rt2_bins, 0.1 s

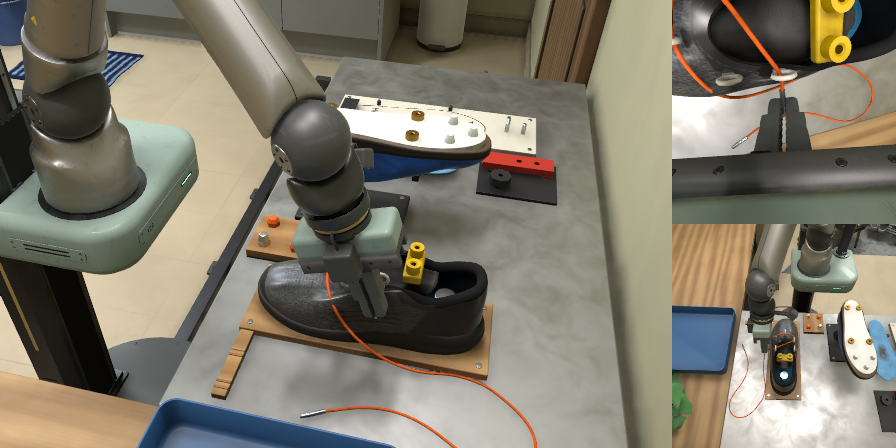R 530 -204 105, 32 1 -95, 95 0 32, 4. Camera 603 -713 649, -17 75 -64, 97 24 1

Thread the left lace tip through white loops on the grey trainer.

0 128 127 125 130 136 129 255
